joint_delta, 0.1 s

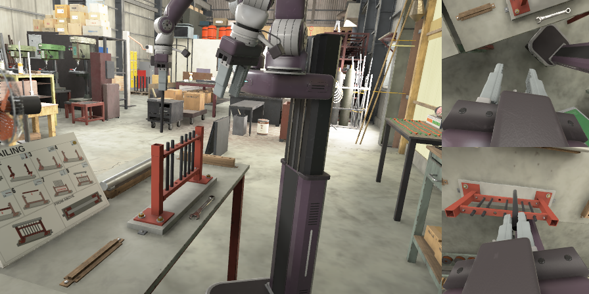R joints -13 17 29 99 -1 34 26, 423 -110 439, 1 -1 -100, -23 -97 1, 11. L joints 55 2 44 95 24 50 -131, 298 402 472, 18 -30 -94, -85 -52 0, 42. Torso joints 964. Base. Camera 489 1166 527, -23 -94 -24, -97 22 5

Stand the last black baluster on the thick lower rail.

R411496493496499513563489 L502499500501501501498500 B500500500
